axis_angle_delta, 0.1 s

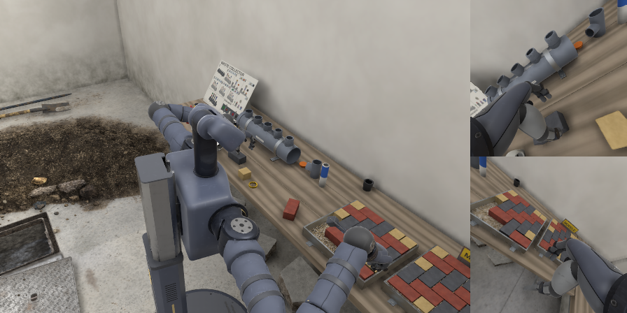R 410 -380 1011, 0 0 -100, 98 20 0, 55, tips 15 12 125, 24 82 125, 6 81 126, -10 40 66, -22 39 60. L 417 528 868, 2 1 -100, -96 -27 -2, 66, tips 15 -6 124, 24 -87 125, 6 -87 125, -10 -41 66, -21 -39 60. Base. Camera -215 -871 1875, 32 76 -56, 93 -37 2

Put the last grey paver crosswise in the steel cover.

right position: 0.0 0.0 0.0; gripper: 5.5; thumb: 0.0 0.0 0.0; index: 0.0 0.1 0.0; middle: 0.0 0.1 0.0; ring: 0.0 0.0 0.0; little: 0.0 0.0 0.0
left position: -1.5 3.6 -1.1; rotation: -0.15 0.99 0.00 1.0; gripper: 6.6; thumb: 0.0 0.0 0.0; index: 0.0 0.0 0.0; middle: 0.0 -0.1 0.0; ring: 0.0 0.0 0.0; little: 0.0 0.0 0.0
base: 0.0 0.0 0.0
